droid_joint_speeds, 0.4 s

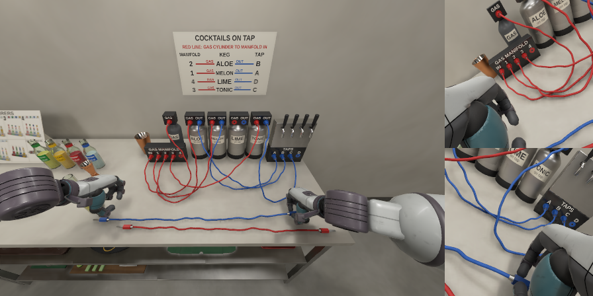R joints 85 78 -91 140 30 -65 76, 500 -279 41, -2 0 -100, 100 0 -2, 1, tips 24 42 133, 27 71 136, 9 55 79. L joints 77 94 -72 139 48 -55 59, 495 384 119, -2 0 -100, -100 0 2, 12, tips 24 -35 134, 26 -81 136, 9 -54 93. Torso joints 489. Base. Head 0 38. Camera 196 0 607, 79 0 -61, 0 -100 0

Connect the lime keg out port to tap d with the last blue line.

[-0.03, 0.46, -0.01, -0.16, 0.14, 0.53, -0.34, 1.00, 0.000, 0.000, 0.000, 0.000, 0.000, 0.000, 0.000, 0.000, 0.000, -0.06, -0.14, -0.05, 0.03, -0.21, -0.08, 0.17, 0.90, 0.000, 0.000, 0.000, 0.000, 0.000, 0.000, 0.000, 0.000, 0.000, -0.001, 0.000, 0.000, 0.000, 0.00, 0.00]
